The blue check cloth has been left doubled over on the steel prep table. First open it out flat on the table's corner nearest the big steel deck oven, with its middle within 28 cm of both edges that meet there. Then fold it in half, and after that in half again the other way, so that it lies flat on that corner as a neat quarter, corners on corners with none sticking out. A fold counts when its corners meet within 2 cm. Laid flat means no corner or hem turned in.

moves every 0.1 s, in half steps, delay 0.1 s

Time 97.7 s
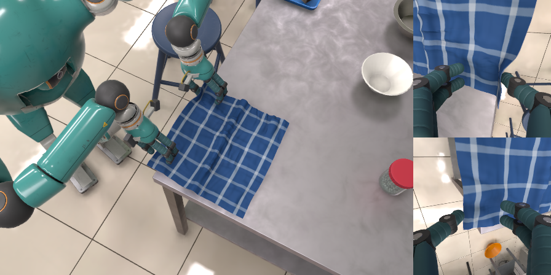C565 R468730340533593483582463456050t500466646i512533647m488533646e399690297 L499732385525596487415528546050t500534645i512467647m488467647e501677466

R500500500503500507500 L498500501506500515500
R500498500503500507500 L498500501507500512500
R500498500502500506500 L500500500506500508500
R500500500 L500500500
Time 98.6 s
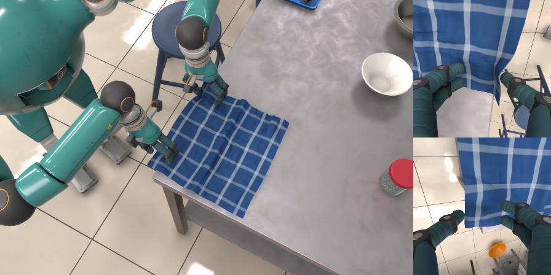C565 R468730340528595485584469455050t500466646i512533647m488533646e400690298 L498732386516598492413518547050t500535645i512467647m488467647e502678464

R493490505502500504500 L475496513502500504500
R494486502502500504500 L477490512502500504500
R500474500499500498500 L488472507500500500500
R507460497497500493500 L500456500498500496500
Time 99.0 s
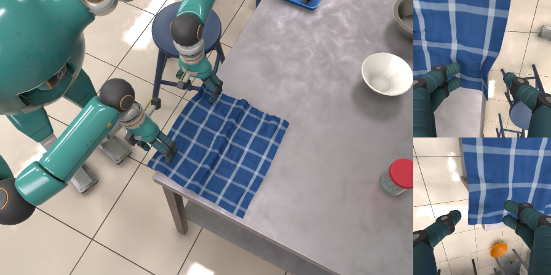C565 R466728341525596486585472455059t500462646i512538647m488538646e400689298 L493730388513599493413515547059t500539645i512463647m488463647e501677466

R517452493495500487500 L512444493498500494500
R529454486492500486500 L528446484495500493500
R551472476491500484500 L549468468494500492500
R573492467490500482500 L571492457495500489500
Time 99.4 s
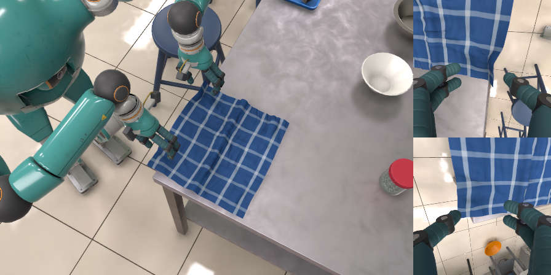C565 R470718339533593483582463456059t500461646i512538647m488538646e400684298 L496720387517598491414519546059t500539645i512462647m488463647e501675464

R582504463490500481500 L581508450495500489500e514518466
R584504462489500479500 L585510449495500489500e513516464
R582504463489500479500 L583506450493500488500
R584504462491500480500e517504519 L581508450493500488500
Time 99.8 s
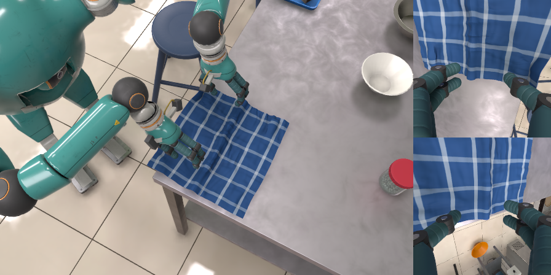C565 R489717330546585475575447460059t500461646i512538647m488538646e404684302 L515720375525596487416528545059t500539645i512462647m488463647e505680455

R584506462491500480500e518504521 L584510451495500487500
R584504462489500479500 L583508450495500487500
R583504465489500479500 L581506450493500488500
R578506465490500481500 L577508452493500490500
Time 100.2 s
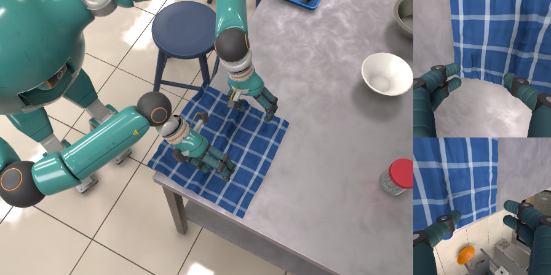C565 R506718322557577469567436464059t500461646i512538647m488538646e407685306 L531721365532593483418536544059t500539645i512462647m488462647e506684448

R565506470491498484500 L566506461496500491500
R550504479495498487500 L550504470496500491500
R531502487496500491500 L531502480
R517500493498500494500 L515502489
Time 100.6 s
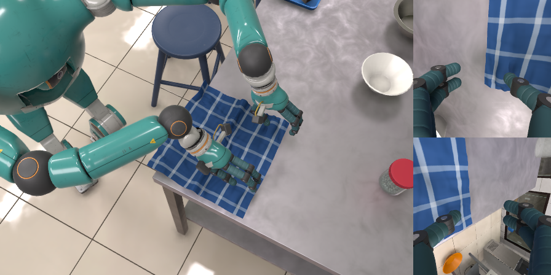C565 R520719316565568465560426468059t500461646i512538647m488538646e412687313 L545722356537591480420542543059t500539645i512462647m488462647e507687439

R507500497
hold
L500500500
hold
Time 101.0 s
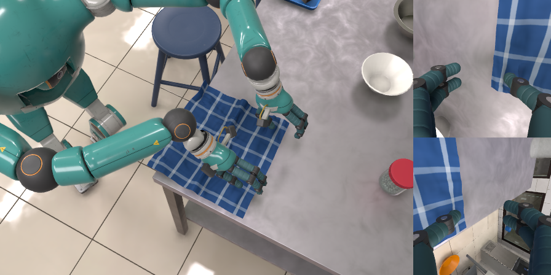C565 R522719315566566464558425469059t500461646i512538647m488538646e412688314 L547723355538590480421543543059t500539645i512462647m488462647e507687438

R500502500 L501502502
R496514502 L505512513
R493526503 L513524525
R493530503 L515530524
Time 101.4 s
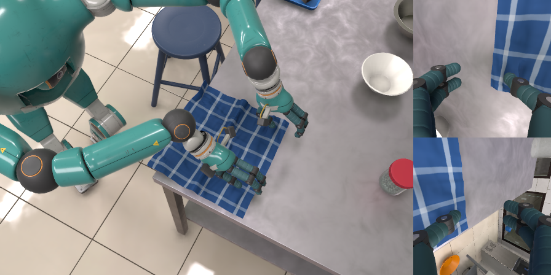C565 R522721315566566464558425469059t500461646i512538647m488538646e412689314 L548725357538590480421543543059t500539645i512462647m488462647e507687439

R494528502e498510494 L510528518
R497526499e498506496 L504524509
R498522501 L502520504
R500514500 L500512500
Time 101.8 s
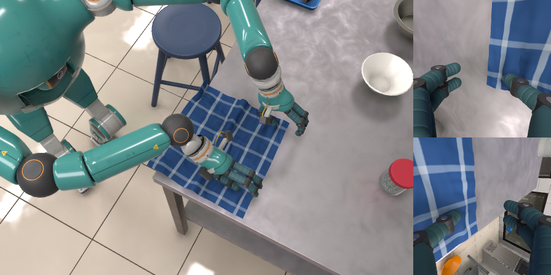C565 R521727315566566464558425469059t500461646i512538647m488538646e411691313 L550730360538590479421543543059t500539645i512462647m488462647e507689443

hold
Rt500497500
R500504500
R502504499t500496500 L502502499
R509504496t500495500 L509504496
R517504493 L518504492
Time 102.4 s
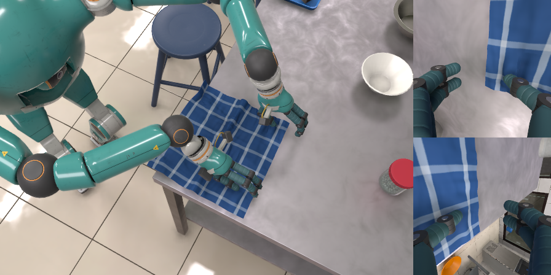C565 R521727315567566464558424469057t500464645i512538647m488538646e411692313 L550731360538590480421543543059t500539645i512462647m488462647e507689443

R524504490t500495500 L526504489
R526504489t500494501 L527504486499500498500t500502501
R528504488 L529502486
R528504488 L529502487
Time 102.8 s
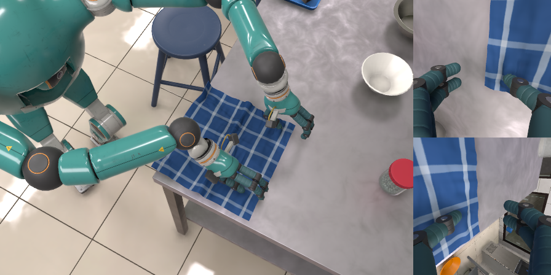C565 R525727313566566464558425469058t500462645i512538647m488538646e414692317 L554731358538590480421543543058t500538645i512462647m488462647e507690439

R526506489 L528504488
R521506489t500494500 L524504490
R515506494 L515504494
L507506497
